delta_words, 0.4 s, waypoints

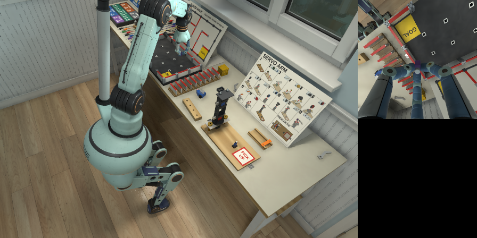R 26 818 1244, -3 100 2, 49 0 87, 10, tips 0 -13 146, 12 7 145, -11 6 146. Base. Camera 1734, 1 75 66, 100 -2 0

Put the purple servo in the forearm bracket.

R right 0 close 10t501510495i490492493m508494495 B510433501
